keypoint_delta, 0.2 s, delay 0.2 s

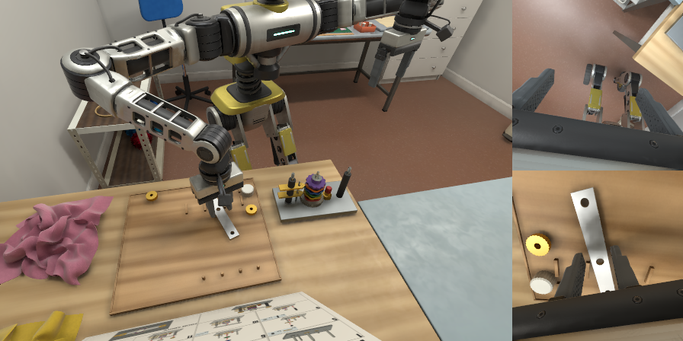R -78 533 397, 0 100 0, -86 0 -51, 35. L 371 315 692, 0 100 0, -84 0 -55, 110. Base. Camera 571, 2 71 71, 100 -2 0

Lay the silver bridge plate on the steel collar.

R500518500 L500500500
